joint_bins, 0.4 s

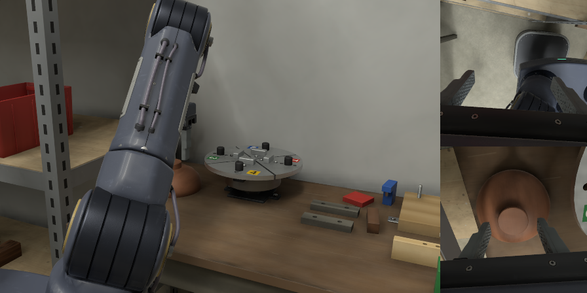R joints -24 49 -2 62 -18 77 36, 565 -39 87, 0 0 -100, -14 -99 0, 66. L joints -21 -23 -2 108 -20 101 16, 230 267 251, 0 0 -100, 0 -100 0, 110. Torso joints 437. Base. Camera -397 -490 414, 91 31 -28, 33 -94 1

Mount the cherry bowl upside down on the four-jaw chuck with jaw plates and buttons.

129 129 128 132 128 123 129 153 128 128 128 128 128 128 128 255 128 128 128 128
